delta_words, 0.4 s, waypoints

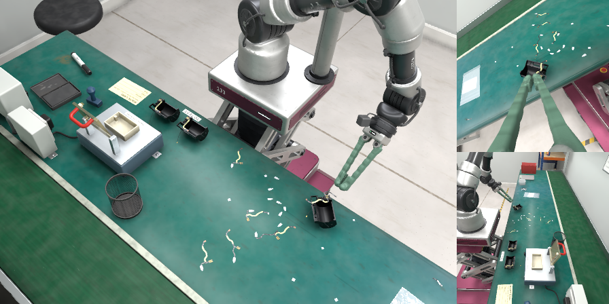R 315 886 613, -50 70 -51, -57 18 80, 0. Camera 982, 2 78 63, 100 -2 0

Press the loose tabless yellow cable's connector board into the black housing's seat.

R left 6 down 4 near 12 cw 21 tipright 24
